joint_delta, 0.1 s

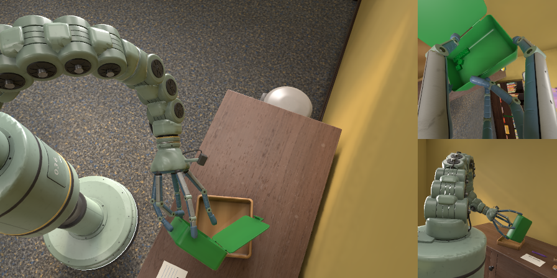R joints -4 21 4 21 109 -27 46, 422 -329 975, -27 -89 -36, -95 19 24, 81, tips 0 -100 191, 89 -29 194, -17 -23 158, -7 9 192, -90 -29 193. Torso joints 171. Camera 473 -486 1785, 13 39 -91, 93 -37 -3

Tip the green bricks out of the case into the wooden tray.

R489514484501494491532499t500500500i480507504m500500500r500500500l520507505
